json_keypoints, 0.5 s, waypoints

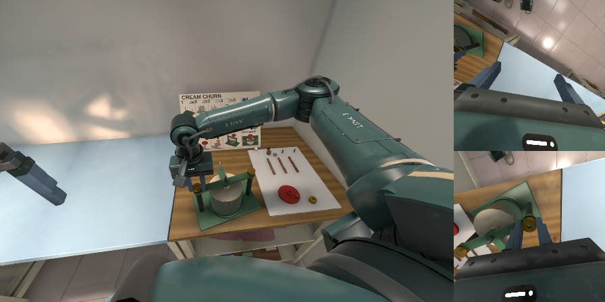R 405 -68 1013, -1 0 -100, 27 96 0, 27. L 337 214 1201, 0 0 -100, 0 100 0, 110. Base. Camera 105 -35 1411, 69 -31 -66, -42 -91 0
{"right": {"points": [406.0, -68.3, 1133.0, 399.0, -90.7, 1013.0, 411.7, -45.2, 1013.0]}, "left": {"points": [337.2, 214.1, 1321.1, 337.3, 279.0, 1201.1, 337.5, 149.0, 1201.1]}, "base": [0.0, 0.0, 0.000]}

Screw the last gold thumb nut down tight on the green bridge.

{"right": {"points": [407.2, -67.7, 1131.9, 397.2, -70.6, 1011.9, 417.1, -66.6, 1011.9]}, "left": {"points": [338.0, 214.1, 1320.7, 337.9, 279.0, 1200.7, 338.1, 149.0, 1200.8]}, "base": [-0.1, -0.1, 0.000]}
